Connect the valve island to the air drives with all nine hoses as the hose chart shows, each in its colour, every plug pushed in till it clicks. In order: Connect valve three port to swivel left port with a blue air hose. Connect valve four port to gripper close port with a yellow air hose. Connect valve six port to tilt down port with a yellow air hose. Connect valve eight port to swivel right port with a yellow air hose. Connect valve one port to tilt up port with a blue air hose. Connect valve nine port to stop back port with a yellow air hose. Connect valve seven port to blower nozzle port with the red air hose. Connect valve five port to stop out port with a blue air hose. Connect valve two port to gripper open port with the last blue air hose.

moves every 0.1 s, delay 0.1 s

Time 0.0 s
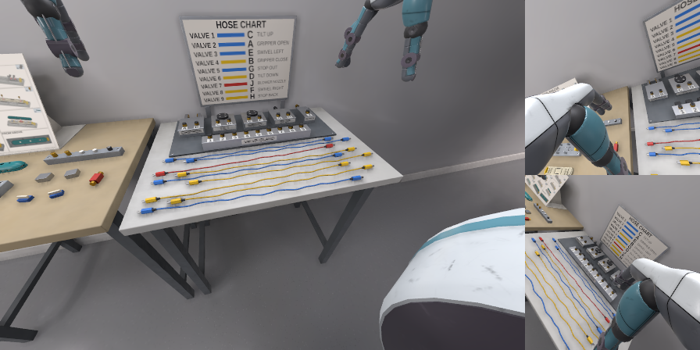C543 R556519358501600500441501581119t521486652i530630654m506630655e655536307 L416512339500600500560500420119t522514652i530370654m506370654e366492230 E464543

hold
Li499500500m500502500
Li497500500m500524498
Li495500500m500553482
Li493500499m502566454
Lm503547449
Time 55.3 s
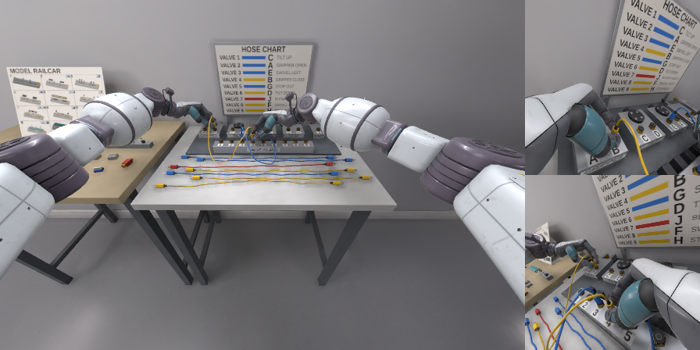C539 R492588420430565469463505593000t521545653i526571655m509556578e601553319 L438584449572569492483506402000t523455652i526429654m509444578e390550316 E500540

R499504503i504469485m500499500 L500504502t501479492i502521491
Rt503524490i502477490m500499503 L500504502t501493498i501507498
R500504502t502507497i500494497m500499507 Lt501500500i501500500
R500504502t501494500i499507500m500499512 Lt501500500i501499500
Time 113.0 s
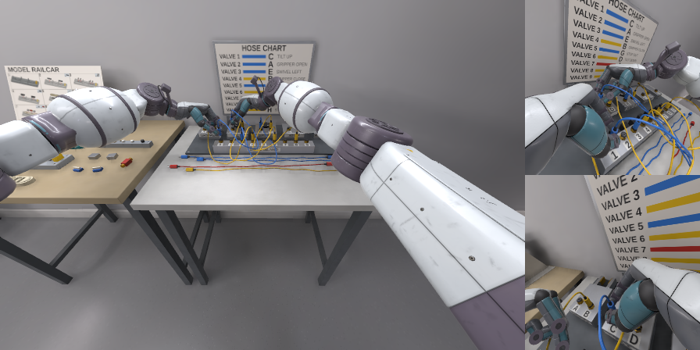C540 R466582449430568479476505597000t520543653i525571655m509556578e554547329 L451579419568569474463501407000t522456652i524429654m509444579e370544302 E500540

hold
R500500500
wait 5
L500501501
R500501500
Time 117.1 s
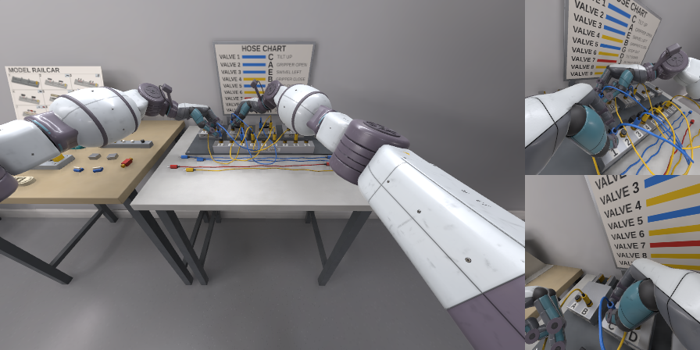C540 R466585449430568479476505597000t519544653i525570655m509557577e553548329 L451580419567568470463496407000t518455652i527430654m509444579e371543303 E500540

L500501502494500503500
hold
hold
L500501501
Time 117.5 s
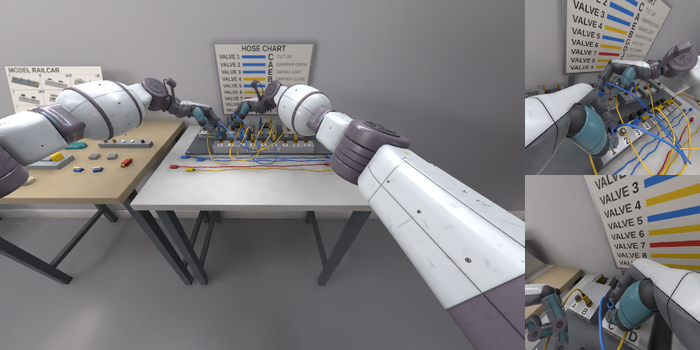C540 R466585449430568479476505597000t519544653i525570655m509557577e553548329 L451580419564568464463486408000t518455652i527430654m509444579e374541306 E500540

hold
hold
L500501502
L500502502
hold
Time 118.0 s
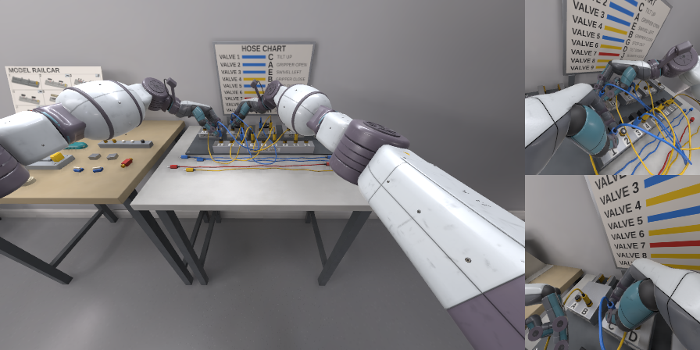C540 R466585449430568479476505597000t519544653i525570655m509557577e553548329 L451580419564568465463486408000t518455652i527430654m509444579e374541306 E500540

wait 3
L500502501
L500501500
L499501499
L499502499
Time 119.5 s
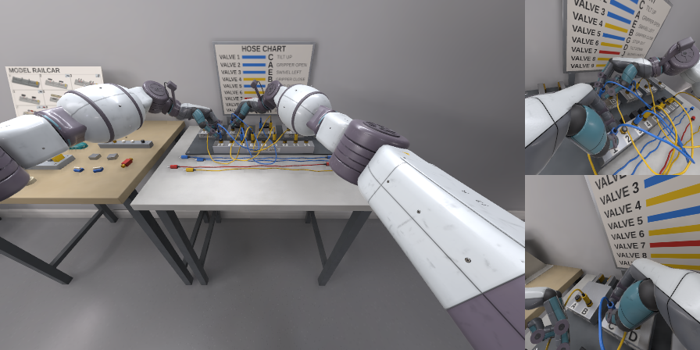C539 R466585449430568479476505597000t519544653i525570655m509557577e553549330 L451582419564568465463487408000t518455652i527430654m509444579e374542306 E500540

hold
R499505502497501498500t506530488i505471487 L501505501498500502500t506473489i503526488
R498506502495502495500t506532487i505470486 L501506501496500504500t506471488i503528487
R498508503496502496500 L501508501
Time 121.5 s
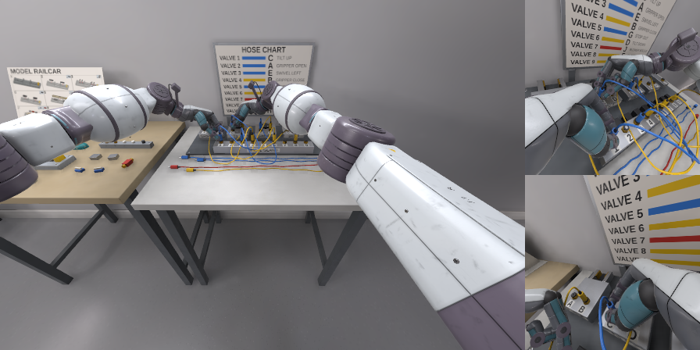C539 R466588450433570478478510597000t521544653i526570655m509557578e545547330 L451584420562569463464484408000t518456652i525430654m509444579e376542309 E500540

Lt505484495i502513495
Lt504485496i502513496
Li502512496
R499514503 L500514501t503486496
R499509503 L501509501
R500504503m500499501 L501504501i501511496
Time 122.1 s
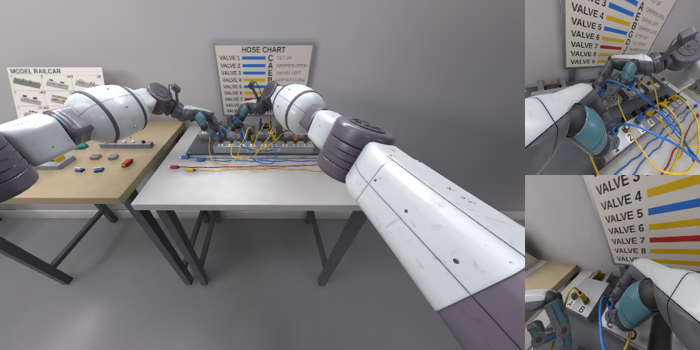C539 R466587450433570477478510597000t520544653i526569655m509557578e546547330 L451585420562569463464483408000t520457652i525430654m509444579e376542309 E500540

R500504502t504524491i503479491m500500502 L501504501t503491498i500507498m500501503
R500504502t502507497i500496497m500498507 Lt502499500i499498500m500499506
Rt501496500i498508500m500496510 Lt502505501i498492501m500501511
Rt501494500i498510501m500499511 Lt502505501i498491501m500501507
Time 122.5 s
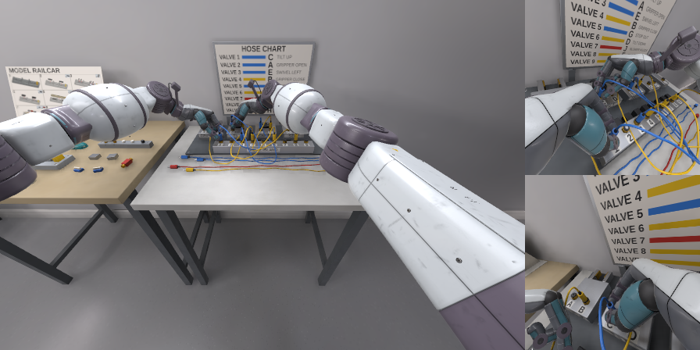C539 R466587450433570477479511597001t520541653i525571654m509554585e547547330 L451585420562569463464483408002t520459653i524427655m509445585e376541308 E500540

Rt501495500i497510501m500500504 Lt502505500i499493500m500500504
Rt501496500i499504500m500500503 Li500497500m500500503
Rm500500503 Lt500501500
R500499499i500499500 L499499500i500501500m500500503
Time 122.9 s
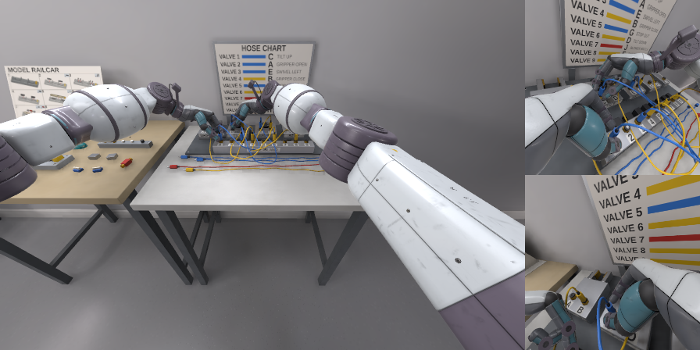C540 R466588450433570477479511597010t522536653i523579654m509554591e547547329 L451585419562569462464482408010t522463653i523420655m509446590e376541307 E500540

R502497500501500500500t500501500 L497497501i500501500m500500502
R505493501502500500500 L495493503t500499500
R510485501504500500500e520492502 L492487506
R514476500504500500500e527489501 L488480508m500500501
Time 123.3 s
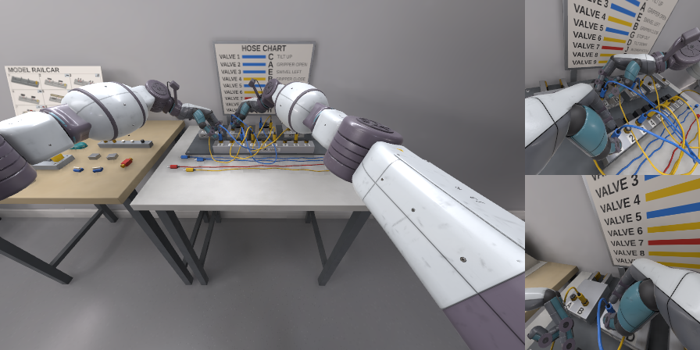C540 R468585450433571480478508597010t522536653i523579655m509554593e552545329 L449582421562569462464482408009t522463653i523421655m509446593e377540308 E500540

R517468497503500500500t499501500e530487500 L485473509
R518463494502500500500e532485499 L484470509
R521461491502500499500e536480498 L485467509500500501500
R524467486501500496500 L486467506501500502500
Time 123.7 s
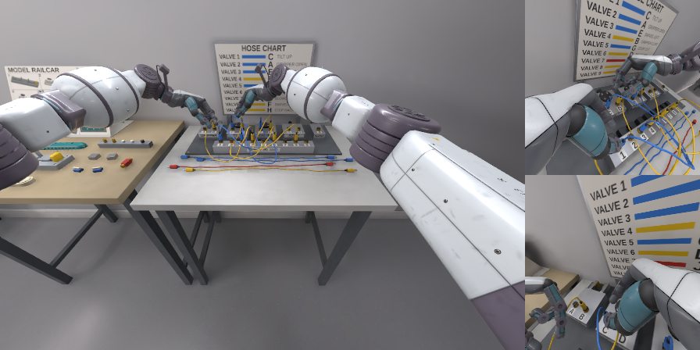C540 R476569448433573483479504598009t521537653i523579655m509554593e567538329 L443569425562569463464482408009t522463653i523421655m509446593e380534310 E500540

R531477480501500492500 L489473500502500505500
R538488475501501489500 L491481492503499509500e487478490
R542496472502502486500 L494491485504498513500e479475484
R544499471502502484500 L496497481505497516500
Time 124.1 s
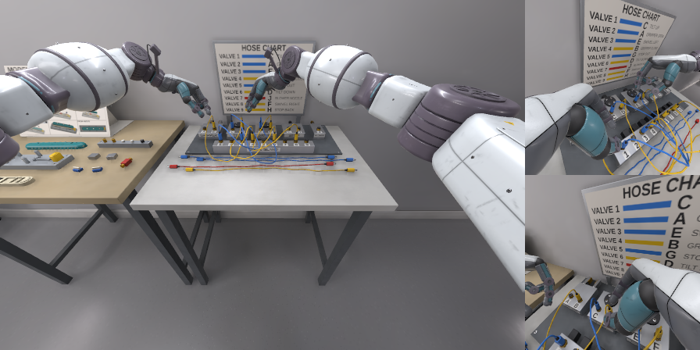C540 R489563439443581486481504598009t521537653i523579655m509554593e583531325 L438561423555576466467482407009t522463653i523421655m509446593e378528308 E500540

R544499470502502484500e543471481 L497501478505497516500
R544502471502502483500 L497502478505497516500
R544501471502502483500 L498502479505497516500
R544502471501501483500 L498502479505497517500
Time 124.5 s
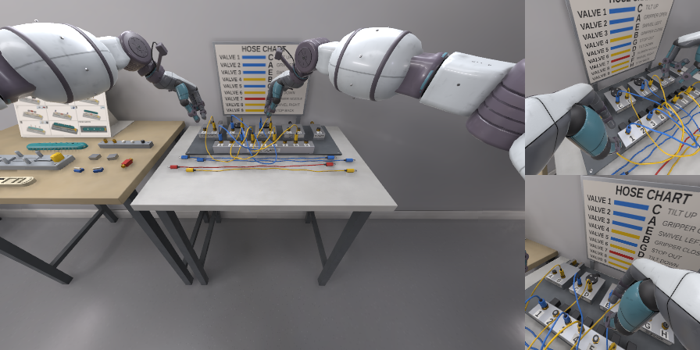C540 R509564427463593492486504599009t521537653i523579655m509554593e603520317 L436562415536590474476482405009t522463653i523421655m509446593e368519300 E500540

R545501471501502483500e529477478 L498502478505497517500
R545502471502502483500e527478478 L498502478505497517500e492478486
R544501471502502483500e526482478 L498503478505498517500e495476487
R544500471502502483500e524483478 L499501479505498517500
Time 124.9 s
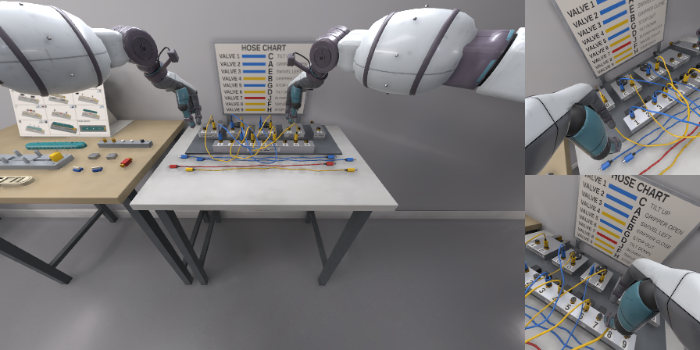C540 R530564414486599496491503600009t521537653i523579655m509554593e617511307 L434563405514598483485485402009t522463653i523421655m509446593e363510292 E500540

R544503471501502483500e523487478 L498505478504497517500
R543503472501502483500e520487479 L499504479504497516500
R542508473502502483500e519491480 L499508480504497517500
R541513474502502483500e517495482 L499512480505497517500e501497500
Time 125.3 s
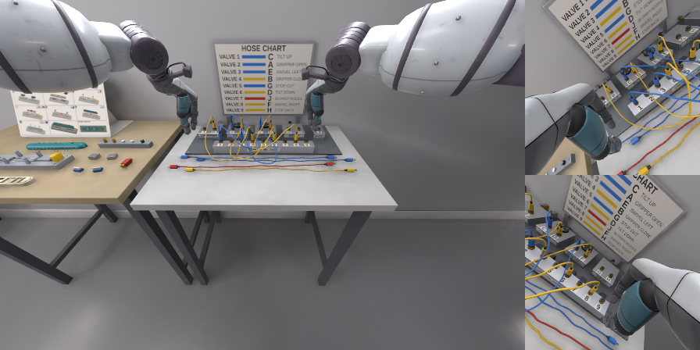C540 R549565401510600500494501600009t521537653i523579655m509554593e628505297 L432565396490599491493490401009t522463653i523421655m509446593e361501288 E500540

R538522476502503483500e514499486 L499520481505498517500e500508504
R535530478502503483500e511503490 L498528483504497517500
R533536479501502483500e509507493 L499534484504497517500
R534537479501503483500e509509494 L500536484505497517500
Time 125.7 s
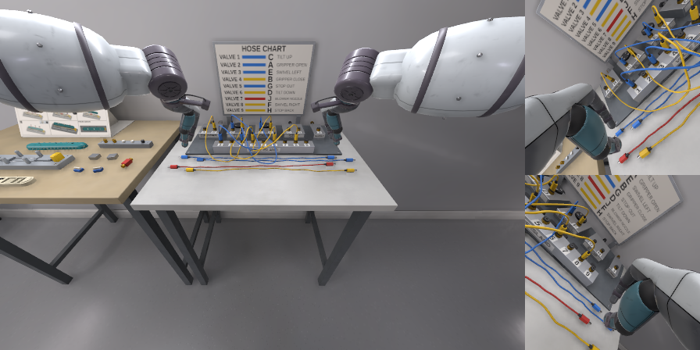C540 R568577389536593503498498600009t521537653i523579655m509554593e637506289 L430576388463593498500498400009t522463653i523421655m509446593e363502290 E500540

R532536480502503484500e506510497 L500536484504497516500
R529533482502502485500e505510498 L500532486503497515500
R522526486501501488500e502507500 L500525490503498511500e511510514
R514517491501501492500 L500516494502499507500e505512509
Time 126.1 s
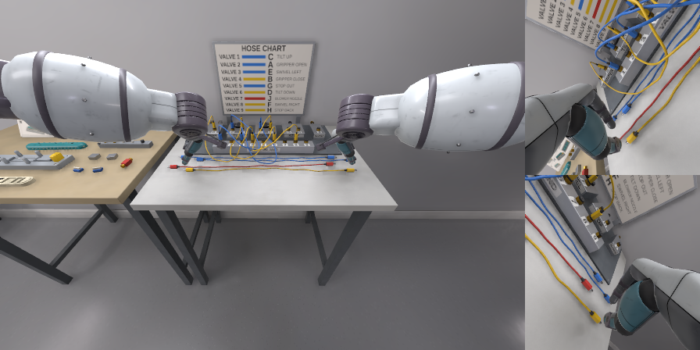C540 R580590382553585504500495600009t521537653i523579655m509554593e639509287 L429588382446584502503504400009t522463653i523421655m509446593e367503295 E500540

R506508496 L499508496e503508505
Le501504502
hold
hold
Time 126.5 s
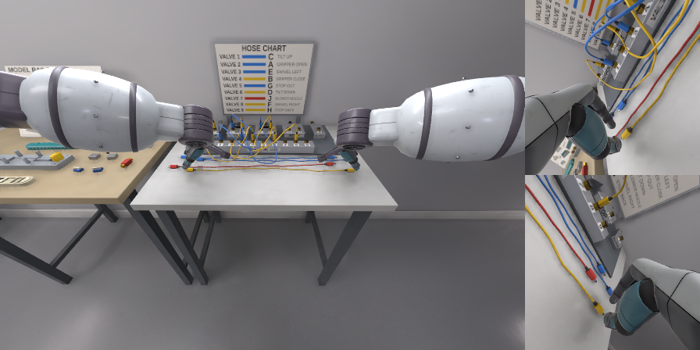C540 R583593380557582504501494600009t521537653i523579655m509554593e640510287 L429590381443582502504505400009t522463653i523421655m509446593e368507297 E500540

hold
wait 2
L499500499
hold
hold
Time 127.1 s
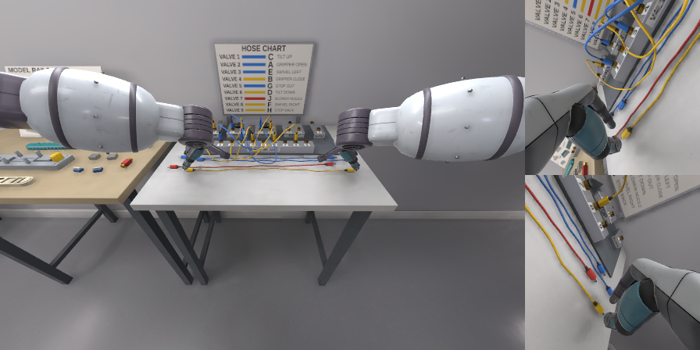C540 R583593380557582504501494600009t521537653i523579655m509554593e640510287 L429591381443582502504505400009t522463653i523421655m509446593e368507297 E500540

hold
R501507499500501500500 L501507499500502501500
R501513498500502500500 L501514497500503501500
R500514495 L500515494500502500500
R500510492 L500511492
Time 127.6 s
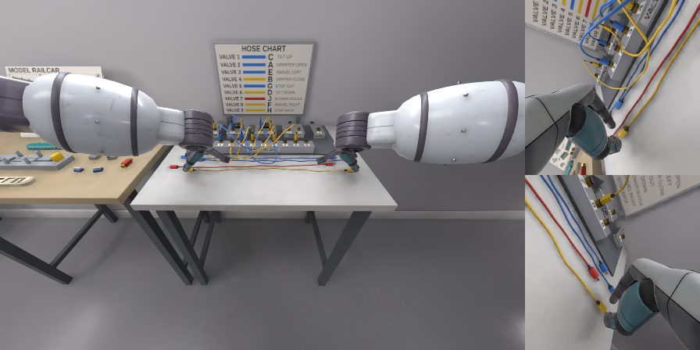C540 R583595380557582503502494600009t521537653i523579655m509554593e639512288 L429593380442581504501505400009t522463653i523421655m509446593e368509297 E500540

R500507489 L500507489e498500498
R500506489 L500505489
R500505493 L501504492
R500504497 L500504497
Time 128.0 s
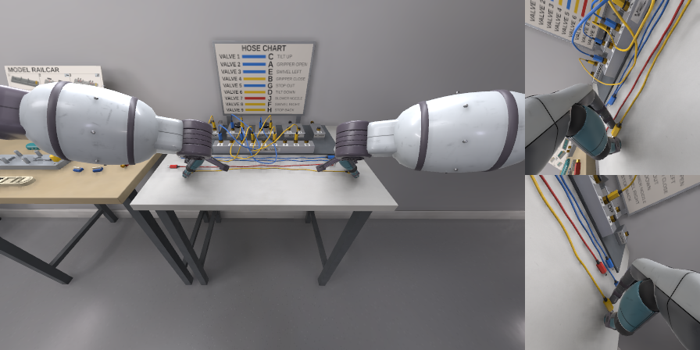C540 R583599375557582504502494600009t521537653i523579655m509554593e641514287 L429597376442582504501506400009t522463653i523421655m509446593e366510296 E500540

hold
Rt502499501
Rt501501500i500497500 Lt501497500i500504500
Rt502503500i501496500 Lt501495500i501505500
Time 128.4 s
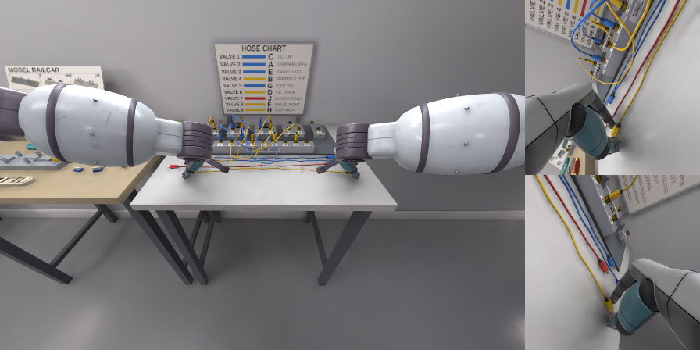C540 R583599375557582503502494600007t520539653i523579655m509554593e641514287 L429597376442582504501505400008t521462653i523421655m509446593e367510296 E500540

Rt502504500i501496500 L499502500i501506500
Ri501496500 Lt501495500i500500499
R500502500t501503500i499501500 Lt501495500i500499500
Rt501503501
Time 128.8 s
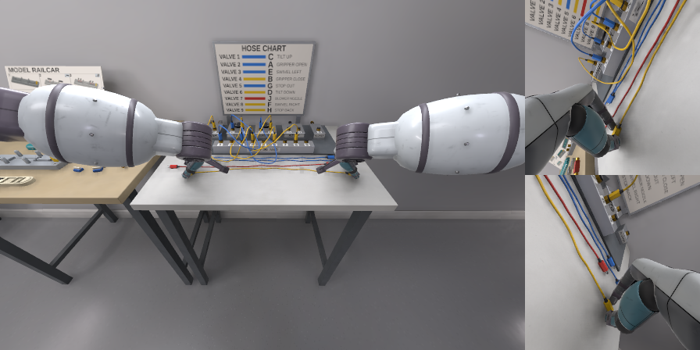C540 R583599375557582503502494600003t520542653i524575655m509554593e641514287 L429597375442582504501505400001t520457653i524425655m509446593e367510296 E500540

Rt501503501i500501500 Lt501495500
Rt501504500 Lt501498499i500502499m500500499
Rt501506500 Lt501496498i500506498m500500497
Rt502506500 Lt502496498i501506498m500501496
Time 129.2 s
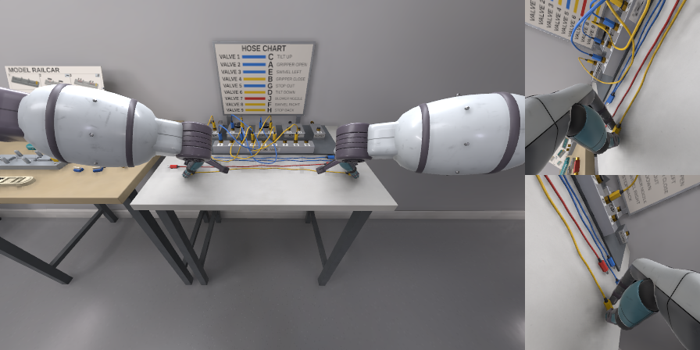C540 R583599375557582503502494600000t520544654i524577655m509554593e641514287 L429597375442582504501505400000t520454653i524424655m509446593e367510296 E500540

Rt502502499i500498499 Lm500501496
Rt502504498i501494498m500500498 Lt501496499m500500496
Rt502505498i501493498m500499496 Lm500500496
Lm500500496
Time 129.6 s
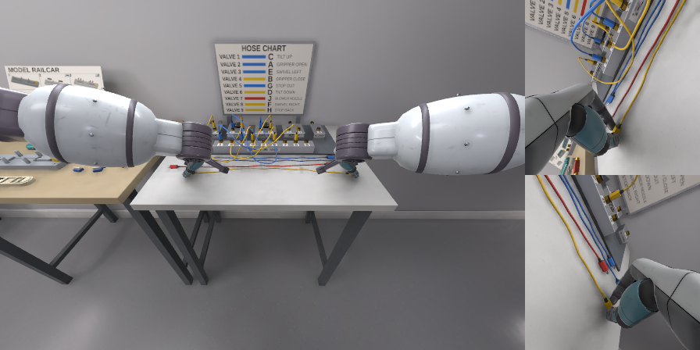C540 R583599375557582503502494600000t520547653i524576654m509554593e641514287 L429597375442582504501506400000t521454653i524426654m509446588e366510296 E500540

Rm500500496 Lm500500496
Rm500500496
Rm500500496
Rm500500496
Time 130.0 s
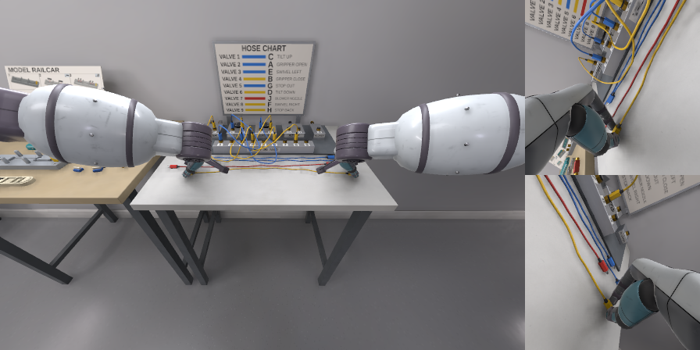C540 R583599375557582504502494600000t520547653i524575654m509554587e641514287 L429597375442582504501506400000t521454653i524426654m509446583e366510296 E500540

hold
R500502497e499497500 L500502497
R500502491m500501498 L500502491
R499502482 L499502482
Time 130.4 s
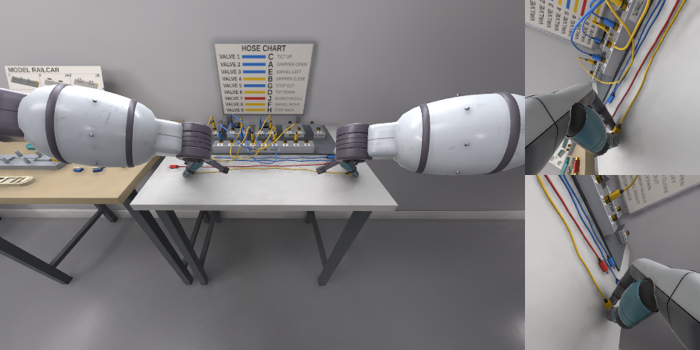C540 R583599374557582504503494600000t520547653i524575654m509554584e641513286 L429597375442582504501506400000t521454653i524426654m509446583e366510296 E500540

R497502473e511511490 L497501473
R495502467e512515489 L495501466
R494503463499499499500 L493501463e484501484
R492503461 L493501462499500500500e483502483
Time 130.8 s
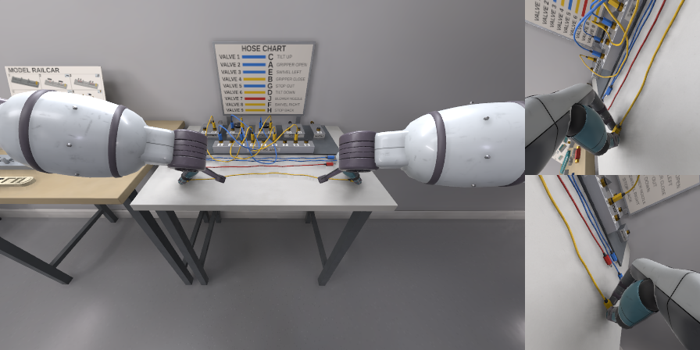C540 R581599364557582504502493600000t520548653i524575654m509555582e645517283 L428598364443582505500506400000t521454653i524426654m509446583e362510292 E500540

R491503460499499500500 L492501461e482510482
R492503464 L493501465e481518483
R494503470 L494501471e486511486
R496503478 L496501479e492504491
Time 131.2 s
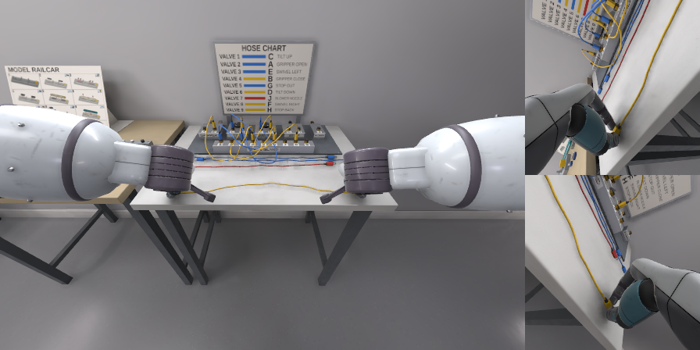C540 R578599348557582506500493600000t520548653i524575654m509555582e648518279 L425597348443582505500506400000t521453653i524426654m509446583e354515284 E500540

R498503486 L498501487e495503495
R499503493t501502499i500497499 L499501494t500498500i500502500e498501498
Rt499500500i500499500 L499501498t500499500i500499500
Rt500499500i500501500 Lt500501500
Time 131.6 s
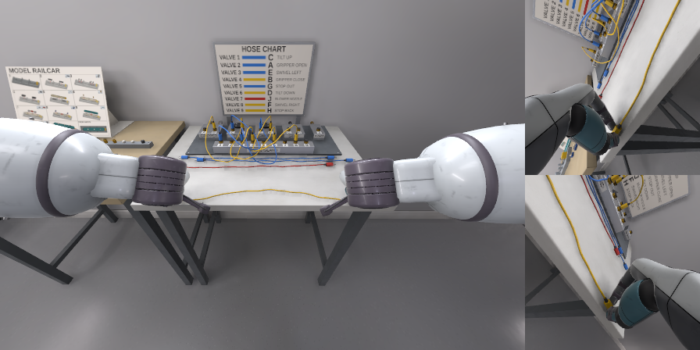C540 R576599341557582505500493600000t520548653i524576655m509555582e649518278 L424598342443582505500506400000t520453653i524426655m509446583e351516281 E500540

hold
Rt500499500i500501500 Lt500502500i500499500
Rt500498500i500501500
R500503500t500495500i499505500 Lt500503500i499497500
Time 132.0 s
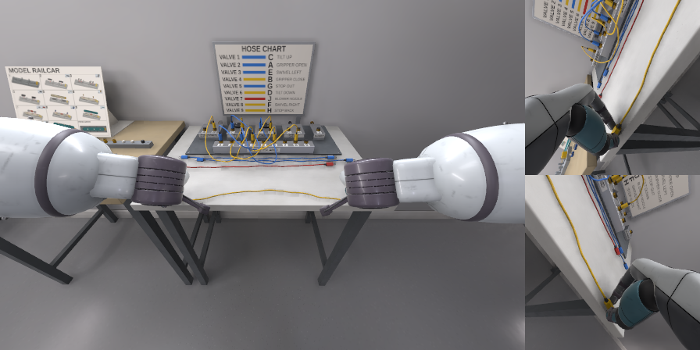C540 R576599341557582505501494600000t519547653i523577655m509555582e648518278 L424598341443582504500505400000t520455653i524424654m509446583e351516281 E500540

L500501501i499496500
Ri499505500
Ri499505500 Li500497500
hold
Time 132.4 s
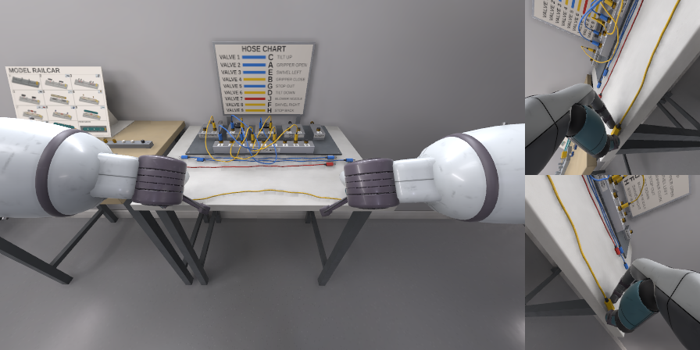C540 R576600341557582505501494600005t519542653i523580654m509555582e648518278 L424598342443582504500505400003t520457653i523421654m509446583e351516281 E500540

hold
hold
R500502500503500498500i499503501 L501501499504500503500
R499502498507501495500 L502501498508499505500i500501500
R498502497510502492500i500500501m500500501 L504502497510498507500t501504500m500500503
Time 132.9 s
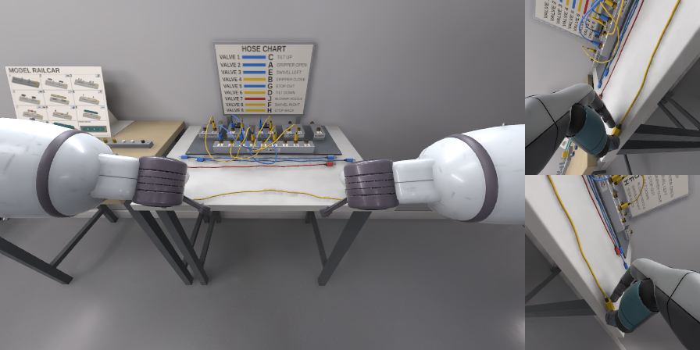C540 R576600341558581506501492600007t519542653i523583654m509555582e648518279 L424598341441581506500508400004t520457653i524420654m509446583e352516282 E500540

R498502497512502491500t501497500i500497500m500499504 L504502497511498509500t501505501i500501501m500500506
R498503497513502491500t501496500m500500503 L504503496512498509500i500501501m500500506e521502525
R498504497513502491500t501496500i500497500m500500503 L504504496513498509500m500500506
R498504497510501493500t501498500i500497500m500500503 L503504497511499508500m500500503e524498524
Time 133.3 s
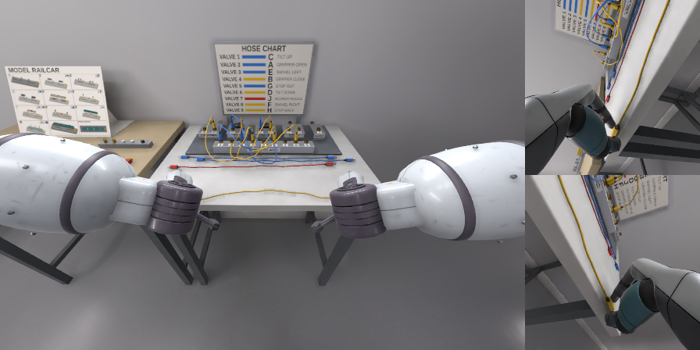C540 R576600340568572517501475597008t520540653i523582655m509554585e642521287 L425598340432572517501524403008t521462653i524421655m509446588e358518290 E500540

R496505498507501494500e474485524 L503505498508499506500m500500503e532477526
R499503498506501495500t501502500i500498500m500500507e464462528 L502502497505499504500t501498500i500501500m500499502e538464523
R501500498t501500500e473468518 L500500497502499503500t501495499i501505499m500499500e527474514
R501499497t501506499i501492498m500500502e490487505 Lt500498500i500502500m500499501
